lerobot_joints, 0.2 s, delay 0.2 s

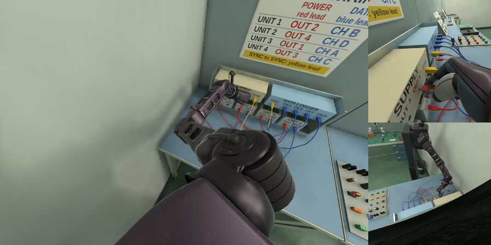R joints 42 10 79 88 -79 -58 107, 237 -655 1035, 14 -73 -67, -98 -18 0, 0, tips 5 33 104, 14 50 107, 6 37 53, -8 36 47, -19 36 43. Torso joints 816. Base. Head -45 55. Camera 99 -51 1526, 41 -40 -82, -71 -71 0
{"j1.pos": 42.0, "j2.pos": 9.9, "j3.pos": 79.0, "j4.pos": 87.6, "j5.pos": -78.5, "j6.pos": -58.2, "j7.pos": 107.1, "grip.pos": 0, "thumb_x.pos": 5.4, "thumb_y.pos": 32.5, "thumb_z.pos": 104.0, "index_x.pos": 13.7, "index_y.pos": 49.9, "index_z.pos": 107.1, "middle_x.pos": 5.8, "middle_y.pos": 37.4, "middle_z.pos": 53.1, "ring_x.pos": -8.4, "ring_y.pos": 35.9, "ring_z.pos": 46.8, "little_x.pos": -18.7, "little_y.pos": 35.5, "little_z.pos": 42.6, "t1.pos": 815.9, "forward.pos": 0.0, "left.pos": 0.0, "turn_left.pos": 0.0, "pan.pos": -44.9, "tilt.pos": 55.1}

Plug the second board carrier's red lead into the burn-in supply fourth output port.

{"j1.pos": 42.3, "j2.pos": 10.2, "j3.pos": 78.6, "j4.pos": 86.2, "j5.pos": -79.1, "j6.pos": -58.2, "j7.pos": 108.1, "grip.pos": 0, "thumb_x.pos": 16.3, "thumb_y.pos": 54.0, "thumb_z.pos": 95.5, "index_x.pos": 17.9, "index_y.pos": 22.3, "index_z.pos": 94.8, "middle_x.pos": 5.7, "middle_y.pos": 37.4, "middle_z.pos": 53.5, "ring_x.pos": -8.5, "ring_y.pos": 36.0, "ring_z.pos": 46.6, "little_x.pos": -18.3, "little_y.pos": 35.1, "little_z.pos": 43.0, "t1.pos": 815.8, "forward.pos": 0.0, "left.pos": -0.1, "turn_left.pos": 0.0, "pan.pos": -44.8, "tilt.pos": 55.0}
